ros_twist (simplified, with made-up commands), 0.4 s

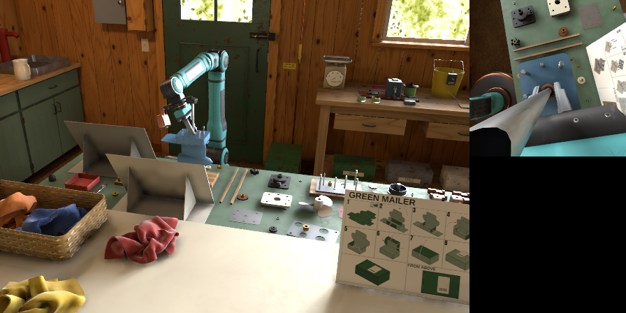R 599 36 261, 0 45 -89, 100 0 1, 26. Base. Camera 2351 628 967, -89 -20 -41, -22 97 2

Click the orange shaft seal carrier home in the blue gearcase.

twist: {linear: {x: -0.002, y: 0.001, z: 0.001}, angular: {x: -0.01, y: 0.01, z: 0.00}}
gripper: {position: 0.038}
cmd_vel: {linear: {x: 0.000, y: 0.000}, angular: {z: 0.000}}
